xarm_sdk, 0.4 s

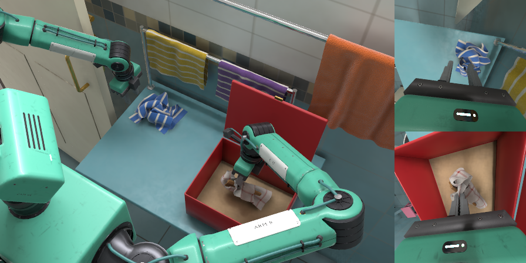R 531 -229 123, -21 9 -97, 98 2 -21, 2. L 607 242 158, 9 0 -100, 100 0 9, 36. Base. Camera -87 -480 1328, 48 31 -82, 53 -85 -1
right.set_servo_cartesian([531.4, -229.4, 123.3, -167.7, -5.1, 89.8])
right.set_gripper_position(19)
left.set_servo_cartesian([606.7, 242.0, 157.9, 174.8, -0.2, 89.8])
left.set_gripper_position(279)
base.move(0.0, 0.0, 0.0)

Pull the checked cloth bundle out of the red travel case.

right.set_servo_cartesian([530.5, -231.9, 129.5, -168.9, -4.3, 89.9])
right.set_gripper_position(36)
left.set_servo_cartesian([606.5, 242.1, 158.0, 174.8, -0.2, 89.8])
